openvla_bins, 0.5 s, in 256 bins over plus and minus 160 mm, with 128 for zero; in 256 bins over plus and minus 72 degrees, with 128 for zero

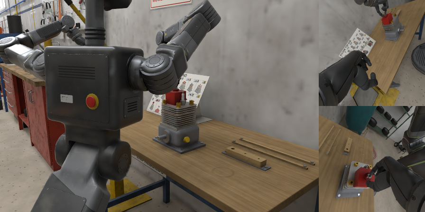R 73 -101 1204, 2 97 25, 26 24 -93, 10, tips 15 26 124, 16 59 123, 6 44 74, -10 41 66, -21 40 59. L -361 -222 1386, 0 97 24, -100 2 -7, 12, tips 17 -28 106, 17 -67 108, 6 -43 74, -10 -40 66, -21 -39 59. Base. Camera 1233, -1 -97 -24

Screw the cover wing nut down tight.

131 106 120 128 120 126 73 128 120 128 131 124 128 128 128 128 128 128 128 128 128 128 128 128 127 128 128 128 33 128 128 128 128 128 128 128 128 128 128 128 128 128 128 128 128 128 128
